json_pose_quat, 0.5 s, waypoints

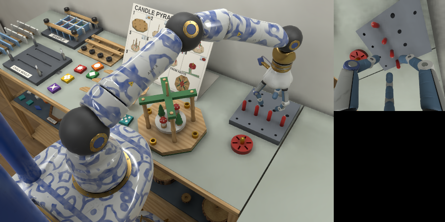R 620 -244 123, -2 1 -100, 54 -84 -2, 50, tips 0 -33 147, 28 16 146, -28 16 147. Base. Camera -153 -446 879, 52 46 -72, 60 -80 -8
{"arm": {"position": [0.620, -0.244, 0.123], "rotation": [0.009, -0.960, -0.279, 0.007], "gripper": 0.050, "thumb": [0.000, -0.033, 0.147], "index": [0.028, 0.016, 0.146], "middle": [-0.028, 0.016, 0.147]}, "base": [0.000, 0.000, 0.000]}

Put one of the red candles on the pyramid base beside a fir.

{"arm": {"position": [0.624, -0.248, 0.102], "rotation": [0.004, -0.965, -0.262, 0.001], "middle": [-0.028, 0.017, 0.147]}}
